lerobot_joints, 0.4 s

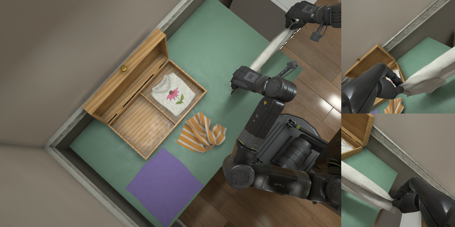R joints 119 47 -87 108 -102 85 -118, 518 -180 1051, 0 0 -100, 100 0 0, 0, tips 16 37 125, 22 51 126, 5 51 127, -12 47 122, -28 49 109. L joints 101 33 -64 106 65 -103 64, 517 116 1051, 0 0 -100, -100 0 0, 0, tips 16 -37 126, 22 -52 126, 8 -52 126, -12 -47 122, -27 -49 109. Torso joints 210. Base. Camera 529 511 2115, 10 -12 -99, -75 -66 0
{"right_j1.pos": 119.2, "right_j2.pos": 47.1, "right_j3.pos": -87.5, "right_j4.pos": 108.3, "right_j5.pos": -102.3, "right_j6.pos": 85.5, "right_j7.pos": -118.5, "right_grip.pos": 0, "right_thumb_x.pos": 15.5, "right_thumb_y.pos": 37.0, "right_thumb_z.pos": 125.4, "right_index_x.pos": 21.9, "right_index_y.pos": 51.1, "right_index_z.pos": 125.9, "right_middle_x.pos": 4.7, "right_middle_y.pos": 50.8, "right_middle_z.pos": 126.7, "right_ring_x.pos": -12.5, "right_ring_y.pos": 47.3, "right_ring_z.pos": 122.1, "right_little_x.pos": -27.5, "right_little_y.pos": 48.9, "right_little_z.pos": 109.3, "left_j1.pos": 101.0, "left_j2.pos": 33.5, "left_j3.pos": -64.1, "left_j4.pos": 106.4, "left_j5.pos": 65.1, "left_j6.pos": -102.9, "left_j7.pos": 63.9, "left_grip.pos": 0, "left_thumb_x.pos": 15.8, "left_thumb_y.pos": -37.1, "left_thumb_z.pos": 125.6, "left_index_x.pos": 21.7, "left_index_y.pos": -51.7, "left_index_z.pos": 126.1, "left_middle_x.pos": 8.0, "left_middle_y.pos": -51.9, "left_middle_z.pos": 126.0, "left_ring_x.pos": -12.5, "left_ring_y.pos": -47.0, "left_ring_z.pos": 122.0, "left_little_x.pos": -27.2, "left_little_y.pos": -49.4, "left_little_z.pos": 109.5, "t1.pos": 210.4, "forward.pos": 0.0, "left.pos": 0.0, "turn_left.pos": 0.0}

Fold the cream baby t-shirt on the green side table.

{"right_j1.pos": 122.5, "right_j2.pos": 45.8, "right_j3.pos": -85.6, "right_j4.pos": 105.3, "right_j5.pos": -98.8, "right_j6.pos": 88.6, "right_j7.pos": -120.7, "right_grip.pos": 0, "right_thumb_x.pos": 19.9, "right_thumb_y.pos": 77.0, "right_thumb_z.pos": 104.5, "right_index_x.pos": 18.4, "right_index_y.pos": 28.8, "right_index_z.pos": 114.8, "right_middle_x.pos": 5.0, "right_middle_y.pos": 37.2, "right_middle_z.pos": 119.2, "right_ring_x.pos": -12.4, "right_ring_y.pos": 47.7, "right_ring_z.pos": 122.1, "right_little_x.pos": -27.2, "right_little_y.pos": 49.0, "right_little_z.pos": 109.2, "left_j1.pos": 107.5, "left_j2.pos": 33.2, "left_j3.pos": -66.1, "left_j4.pos": 103.6, "left_j5.pos": 70.2, "left_j6.pos": -103.2, "left_j7.pos": 63.6, "left_grip.pos": 0, "left_thumb_x.pos": 19.6, "left_thumb_y.pos": -77.8, "left_thumb_z.pos": 104.5, "left_index_x.pos": 18.9, "left_index_y.pos": -29.3, "left_index_z.pos": 115.6, "left_middle_x.pos": 5.3, "left_middle_y.pos": -39.7, "left_middle_z.pos": 119.7, "left_ring_x.pos": -12.5, "left_ring_y.pos": -47.3, "left_ring_z.pos": 122.0, "left_little_x.pos": -27.1, "left_little_y.pos": -49.4, "left_little_z.pos": 109.5, "t1.pos": 210.7, "forward.pos": 0.0, "left.pos": 0.0, "turn_left.pos": 0.0}
